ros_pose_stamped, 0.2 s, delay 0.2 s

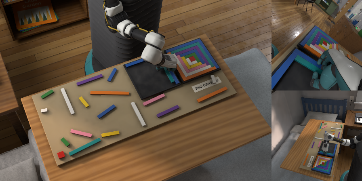R 464 -141 26, -4 1 -100, 27 96 0, 14, tips 17 27 106, 17 68 108, 7 44 73, -10 41 63, -22 40 56. Base. Camera 1130 -969 1563, -37 35 -86, 64 77 4
pose: {position: {x: 0.4641, y: -0.1411, z: 0.0261}, orientation: {x: -0.138, y: -0.990, z: -0.003, w: 0.020}}
gripper: {position: 0.0141}
thumb: {thumb_x: 0.0172, thumb_y: 0.0270, thumb_z: 0.1065}
index: {index_x: 0.0170, index_y: 0.0683, index_z: 0.1079}
middle: {middle_x: 0.0065, middle_y: 0.0439, middle_z: 0.0727}
ring: {ring_x: -0.0099, ring_y: 0.0413, ring_z: 0.0629}
little: {little_x: -0.0219, little_y: 0.0395, little_z: 0.0558}
base: {forward: 0.0000, left: 0.0000, turn_left: 0.000}

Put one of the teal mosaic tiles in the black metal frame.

pose: {position: {x: 0.4646, y: -0.1430, z: 0.0324}, orientation: {x: -0.138, y: -0.990, z: -0.003, w: 0.020}}
gripper: {position: 0.0134}
thumb: {thumb_x: 0.0172, thumb_y: 0.0264, thumb_z: 0.1065}
index: {index_x: 0.0170, index_y: 0.0674, index_z: 0.1069}
middle: {middle_x: 0.0065, middle_y: 0.0441, middle_z: 0.0731}
ring: {ring_x: -0.0099, ring_y: 0.0401, ring_z: 0.0653}
little: {little_x: -0.0209, little_y: 0.0397, little_z: 0.0586}
base: {forward: 0.0000, left: -0.0001, turn_left: 0.000}
